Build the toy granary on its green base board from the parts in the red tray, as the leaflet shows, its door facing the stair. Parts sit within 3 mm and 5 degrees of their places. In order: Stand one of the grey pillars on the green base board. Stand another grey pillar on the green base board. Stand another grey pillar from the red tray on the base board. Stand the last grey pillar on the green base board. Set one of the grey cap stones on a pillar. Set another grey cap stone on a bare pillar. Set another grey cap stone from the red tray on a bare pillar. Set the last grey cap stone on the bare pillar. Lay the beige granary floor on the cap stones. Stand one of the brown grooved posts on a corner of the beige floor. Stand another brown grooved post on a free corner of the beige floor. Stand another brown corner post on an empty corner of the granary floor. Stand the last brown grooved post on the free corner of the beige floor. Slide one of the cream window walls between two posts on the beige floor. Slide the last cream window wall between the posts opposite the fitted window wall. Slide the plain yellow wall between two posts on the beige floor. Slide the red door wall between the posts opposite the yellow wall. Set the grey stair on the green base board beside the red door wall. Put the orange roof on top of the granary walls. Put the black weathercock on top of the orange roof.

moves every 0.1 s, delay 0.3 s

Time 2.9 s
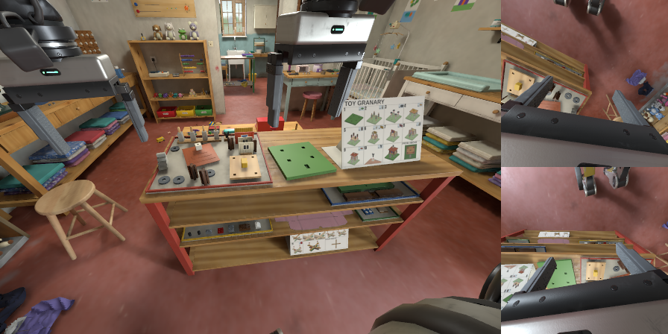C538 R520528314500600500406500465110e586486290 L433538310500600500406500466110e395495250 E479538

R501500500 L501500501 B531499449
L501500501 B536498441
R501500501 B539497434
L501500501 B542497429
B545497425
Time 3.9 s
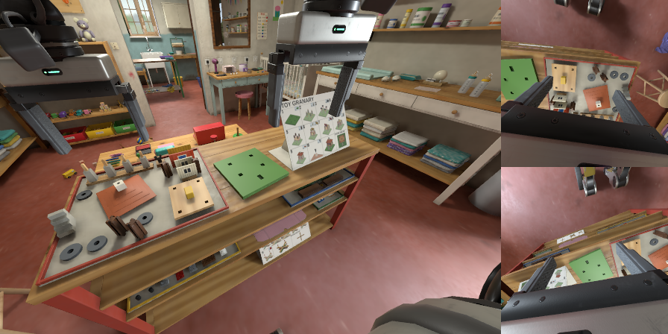C538 R520528314500600500406500465110e588487290 L433538311500600500406500466110e396495256 E479538

B543497428
R500500499 B540497434
B536498440
B531499447
B526499456
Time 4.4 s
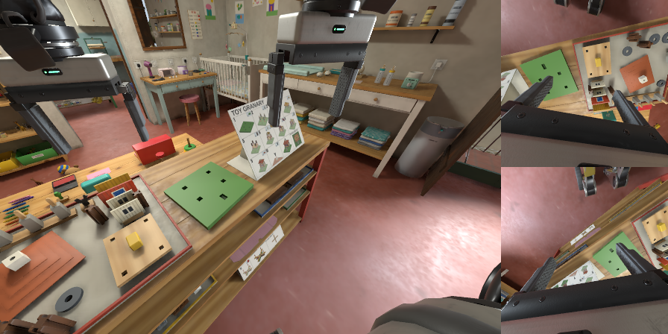C539 R520528314500600500406500465110e587487290 L433538310500600500406500466110e396494250 E479538

B521499465
B515500475
R499500500 L499500499 B509500485
R498499499
hold
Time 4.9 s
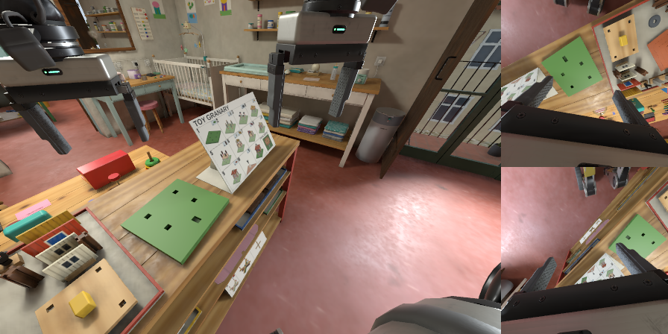C539 R520528314500600500406500465110e587487290 L433538310500600500406500466110e395494250 E479538

hold
hold
L500500500
hold
hold
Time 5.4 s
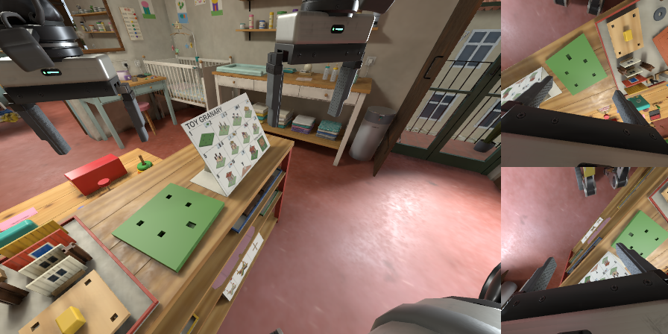C539 R520528314500600500406500465110e586486290 L433538310500600500406500466110e395495250 E479538

E504500
E521501
E549504
E583506
E614508
E635510
E645511
